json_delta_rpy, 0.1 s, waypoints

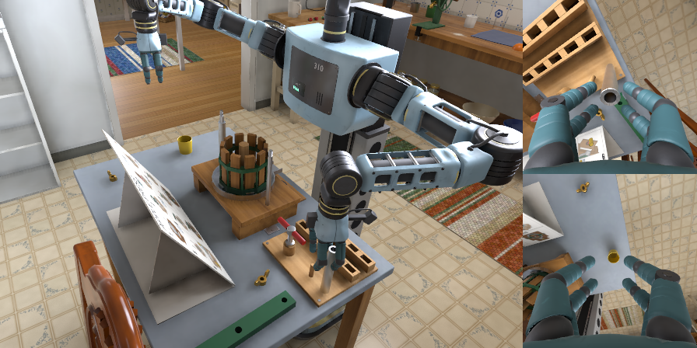R 452 -350 291, 0 0 -100, -26 -97 0, 38, tips 19 -27 131, 19 27 131, -19 26 131, -19 -26 131. L 370 383 120, 0 0 -100, 50 87 0, 34, tips 19 25 131, 19 -25 131, -19 -25 131, -19 25 131. Base. Camera 807 749 734, -47 -66 -59, -83 56 4

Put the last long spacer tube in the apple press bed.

{"right": {"position": {"x": -0.7, "y": -0.6, "z": 0.1}, "grip": 0.33, "thumb": {"thumb_x": 0.0, "thumb_y": 0.2, "thumb_z": 0.0}, "index": {"index_x": 0.0, "index_y": -0.3, "index_z": -0.1}, "middle": {"middle_x": 0.0, "middle_y": -0.1, "middle_z": 0.1}, "ring": {"ring_x": 0.0, "ring_y": -0.3, "ring_z": 0.1}}, "left": {"position": {"x": 0.1, "y": 0.6, "z": 0.0}, "rotation": {"roll": -0.4, "pitch": 0.7, "yaw": -0.1}, "grip": 0.02, "thumb": {"thumb_x": 0.0, "thumb_y": -12.0, "thumb_z": 0.0}, "index": {"index_x": 0.0, "index_y": 13.5, "index_z": 0.1}, "middle": {"middle_x": 0.0, "middle_y": 12.3, "middle_z": 0.1}, "ring": {"ring_x": 0.0, "ring_y": -13.3, "ring_z": 0.1}}, "base": {"forward": -0.3, "left": -0.1, "turn_left": 0.0}}
